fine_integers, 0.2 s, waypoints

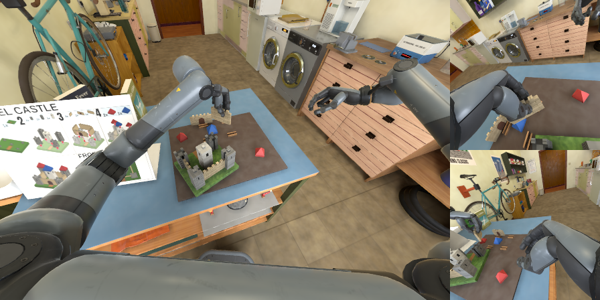R 635 -317 234, -28 74 -61, 93 36 1, 16, tips 17 30 123, 25 63 124, 6 63 125, -13 40 67. L 628 38 208, -7 -18 -98, -90 43 -1, 3, tips 17 -36 123, 24 -55 125, 6 -55 124, -13 -42 57. Base. Head 3 52. Camera 126 4 591, 62 4 -78, 6 -100 0
63530,-31724,23407,-13113,-19064,-6492,1580,1682,3048,12347,2495,6278,12430,560,6277,12486,-1310,4022,6674,62775,3779,20798,15857,-25190,1732,313,1670,-3560,12345,2421,-5519,12476,560,-5526,12448,-1346,-4196,5713,0,0,0,583,8998

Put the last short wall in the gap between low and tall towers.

63565,-31697,23414,-13074,-19139,-6390,1590,1674,3038,12323,2542,6328,12434,560,6283,12483,-1335,4072,6635,57725,4486,20798,13631,-26205,1390,39,1885,-4946,11869,2325,-4764,12185,560,-4886,12157,-1327,-4139,5748,2,0,-3,526,8975
